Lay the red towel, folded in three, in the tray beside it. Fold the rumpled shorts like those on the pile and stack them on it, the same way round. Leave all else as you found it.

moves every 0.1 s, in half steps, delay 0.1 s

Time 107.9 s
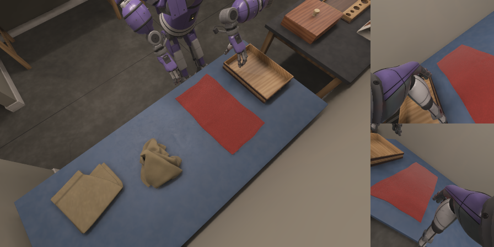C568 R473720417500600500564500423096t515488623i521606624m504606625r487607622e418617467 L560707432500600500436500577096t515512623i521394624m504394625r487393622e602665501

hold
B500499500
B500495500
B500490500
B500486500
B500481500
B500477500
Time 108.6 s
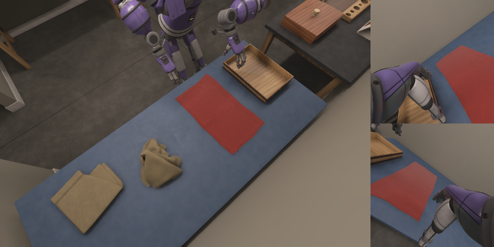C568 R471719415500600500564500423096t515488623i521606624m504606625r487607622e416617465 L557707430500600500436500577096t515512623i521394624m504394625r487393622e599665498

B500474500
B500470500
B500468501
B500466501
B500464500
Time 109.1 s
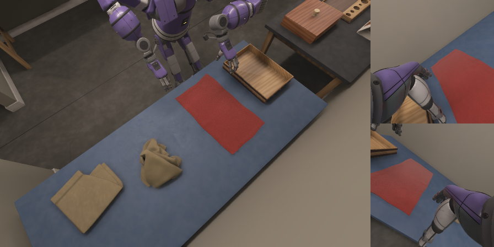C568 R458720404500600500564500423096t515488623i521606624m504606625r487607622e401617453 L544707419500600500436500577096t515512623i521394624m504394625r487393622e585665486

B500463500
B500462500
B500463500
B500465500
B500466500
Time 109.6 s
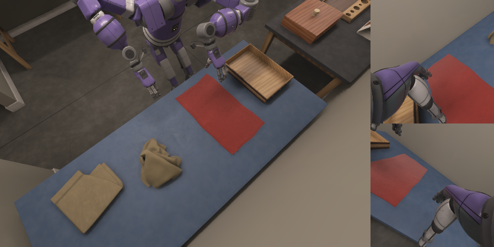C568 R442720391500600500564500423096t515488623i521606624m504606625r487607622e386617440 L528707406500600500436500577096t515512623i521394624m504394625r487393622e569665473

B500468500
B500470501
B500474501
B500478500
B500481500
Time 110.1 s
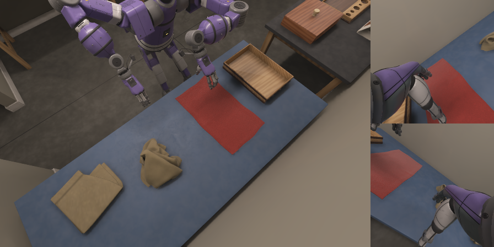C568 R431720381500600500564500423096t515488623i521606624m504606625r487607622e376617431 L517707397500600500436500577096t515512623i521394624m504394625r487393622e559665465

B500486500
B500490500
hold
hold
hold
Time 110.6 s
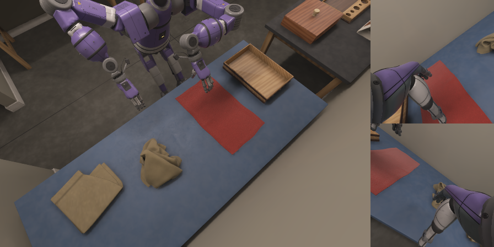C568 R425720377500600500564500423096t515488623i521606624m504606625r487607622e370617427 L512707392500600500436500577096t515512623i521394624m504394625r487393622e554665461

hold
hold
hold
hold
Lm500501500r500501500
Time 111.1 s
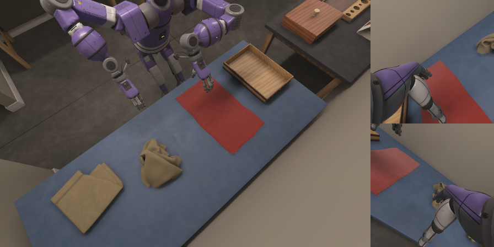C568 R426720377500600500564500423096t515488623i521606624m504606625r487607622e370617427 L512707393500600500436500577096t515512623i521394624m504394625r487393622e554665461

L503504503
L508510509t500498501i500502501m500502500r500502500
L517518520t500494502i500503501
L522526530t500498501i500502501m500502500r500502500
L529536540t500497501i500503501r500504500
L532544545t500489502i500508502m500504500r500506500
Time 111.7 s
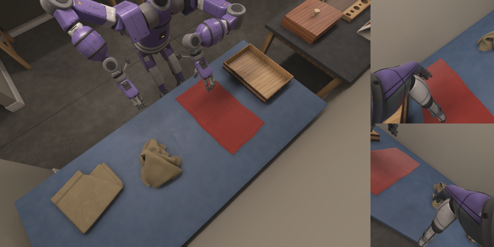C568 R426720377500600500564500423096t515488623i521606624m504606625r487607622e370617427 L516712397500600500436500577096t515509624i521397625m504396625r488396622e559669467

L534548552t500498500i500501500m500502500r500502500
L532548554t500498499i500502499m500505500r500505500e532522554
L527550554t500500499i500501499m500505500r500505500e529520555
L523550553t500497499i500505499m500505500r500505500e522524551
L521550553t500495500i500505500m500505500r500505500e520526552
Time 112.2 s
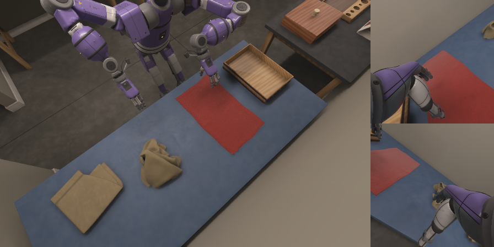C568 R426719377500600500564500423096t515488623i521606624m504606625r487607622e370617427 L524724410500600500436500577086t515503625i521403626m504402625r488404622e566675479

L519552554t500495500i500506500m500507500r500505500e519526554
L515550553t500494500i500506500m500505500r500505500
L510552555t500493500i500507500m500507500r500507500
L506550556i500505500r500505500
L504550556t500493500i500505500m500507500r500505500
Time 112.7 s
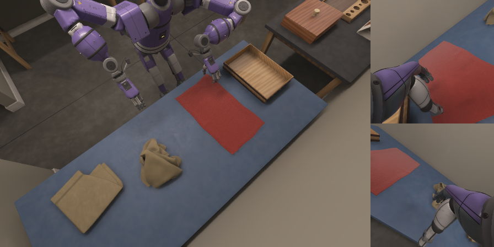C568 R426720377500600500564500423096t515488623i521606624m504606625r487607622e370617427 L529739426500600500436500577066t515493624i521413625m504412625r488413622e571684496

L502544549t500496500i500505500m500505500r500505500
L498536539t500496500i500505500m500505500r500505500
L499522525t500496500i500505500m500505500r500505500e501506517
L500514515t500496500i500504500m500505500r500504500
L500506506t500497500m500501500
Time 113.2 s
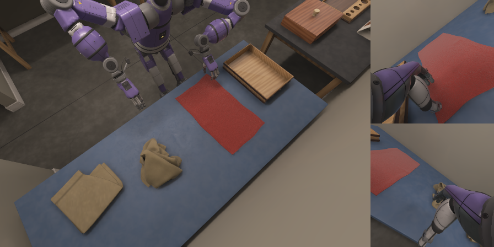C568 R426719377500600500564500423096t515488623i521606624m504606625r487607622e370617427 L530749437500600500436500577051t515487624i521421625m504420625r488421622e572688503

Lt500487498i500507499m500503499
Lt500499500i500501500m500501500
hold
hold
R500502500
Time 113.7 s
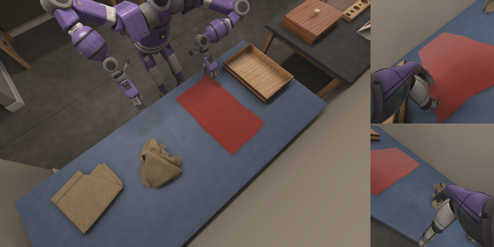C568 R426720377500600500564500423096t515488623i521606624m504606625r487607622e370617427 L529749437500600500436500577045t515483624i521424625m504423625r488422622e572688504

R501506498501504498500
R503512497501506496500
R505520497502510492500
R508528496505512491500
R511536497505514491500
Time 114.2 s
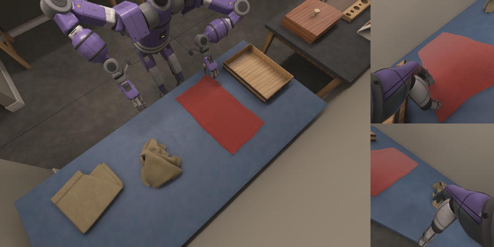C568 R426722377503600501560499420096t515488623i521606624m504606625r487607622e367621426 L529749437500600500436500577046t515484624i521423625m504423625r488422622e572688504

R521542500505514491500e462576474
R530548503507514490500e466590468
R540552506509514490500e477594459
R553552512511512491500e487598454
R564552518513508493500e501604448 L500500500
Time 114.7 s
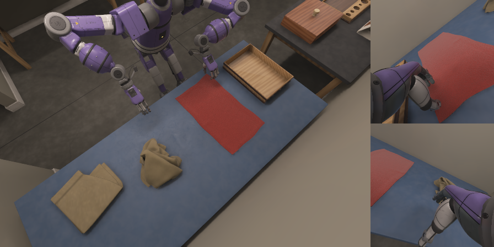C568 R435736378514599508548500412096t515488623i521606624m504606625r487607622e358648415 L529749437500600500436500577046t515484624i521423625m504423625r488422622e572688504

R573550522512504495500e515604444
R579544529509500499500e532594439
R586538533506496500500e551588436
R589532536503494503500e562584433
R587522537501490504500e573570439
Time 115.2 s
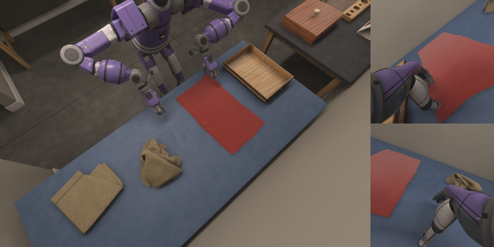C568 R457748385517597517547507412096t515488623i521606624m504606625r487607622e368674398 L529749437500600500436500577046t515484624i521423625m504423625r488422622e572688503

R583512536498488508500e583552440
R575506536493488508500e588540446
R570500532489488509500e590532452
R558496528489488509500e585518461
R551494524487488509500e581506467
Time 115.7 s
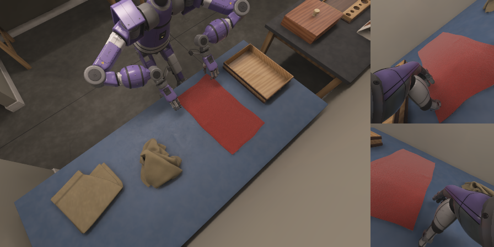C568 R477750394508599513556506417096t515488623i521606624m504606625r487607622e392684383 L529749437500600500436500577046t515484624i521423625m504423625r488422622e572688503

R540492519486488506500e570500476
R533490514487490507500e563496480
R524492510490492505500e550496488
R517494507491496503500e536496492
R509498505495498503500e523496494
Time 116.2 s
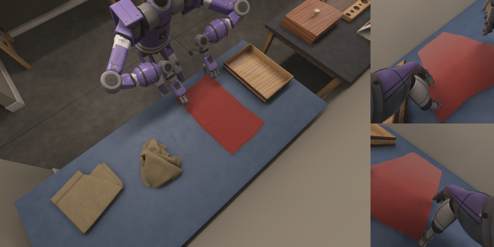C568 R487748398501600502563501422096t515488623i521606624m504606625r487607622e407683378 L529749437500600500436500577046t515484624i521423625m504423625r488422622e572688503

R506498502
hold
hold
hold
R499502502t500501500i500499500m500499500r500499500 L500502500
R499504502t500502501i500498501m500497500r500497500 L499504502
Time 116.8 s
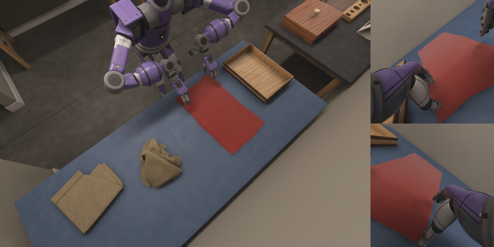C568 R487748398500600500563500423096t515488623i521606624m504606625r487607622e408683378 L529749437500600500436500577046t515484624i521423625m504423625r488422622e572688503

R499506504t500507502i500495501m500496500r500496500 L499506502
R498510506t500506501i500494501m500498500r500498500 L499508504
R500512506t500506500i500494500m500495500r500495500 L497510503
R500514508t500504500i500495500m500492500r500493500 L496512505
R500516508t500504500i500496500m500490500r500495500 L498514506
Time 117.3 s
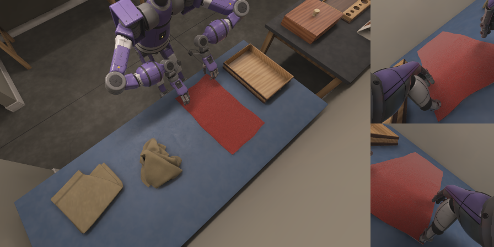C568 R487751400500600500563500423086t515497624i521596625m504599625r488599622e409685378 L529752438500600500436500577046t515484624i521423625m504423625r488422622e572690504

R499518510t500507500i500495500m500494500r500494500 L499516504
R499516510i500495500m500495500r500490500 L497516503
R500516508t500506500i500493500m500493500r500493500 L496514505
R500516508t500505500i500490500m500489500r500491500 L498514506
R500516508t500507500i500493500m500494500r500493500 L498514506
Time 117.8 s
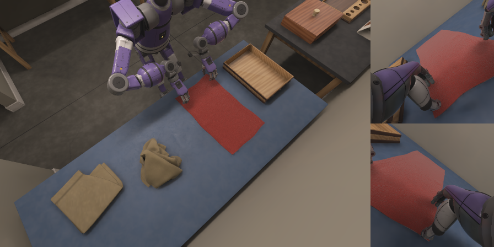C568 R487755402500600500563500423066t515505624i521586625m504586625r488587622e411689379 L528756440500600500436500577046t515484624i521423625m504423625r488422622e571692505

R500514508t500510500i500495500m500495500r500495500 L499512504
R500512506t500504500i500495500m500495500r500495500 L499510502
R499506502t500504500i500495500m500495500r500495500 L497506501
R499504502t500503500m500496500 L497502501
Rt500509499i500496499
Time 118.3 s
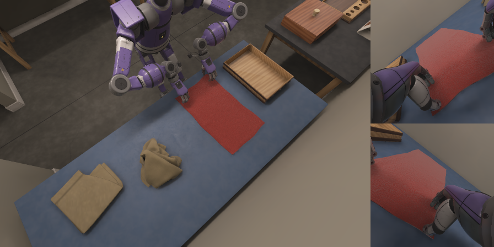C568 R487758403500600500563500423049t515514625i521578625m504578625r488578622e412690379 L528758440500600500436500577046t515484624i521423625m504423625r488422622e571694505

Rt500501500i500499500
Rt500505500i500497500m500498500
Rt500498500i500501500m499500500
Ri500501500m500501500
R500502500m500501500 L500502500
R500504500 L502504501
R500508500 L500508500
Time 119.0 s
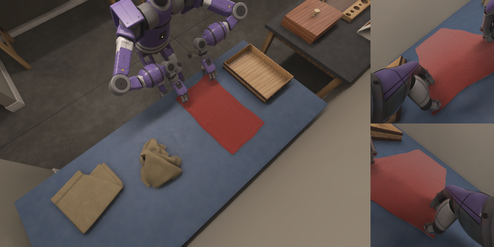C568 R487758403500600500563500423045t515517624i521577625m504577625r488578622e412691379 L528758440500600500436500577046t515484624i521423625m504423625r488422622e571694505

R500510500 L500512500e499498496
R501514498 L501514498
R501516498 L501516498
R500514500 L500516500
R500512500 L502512501
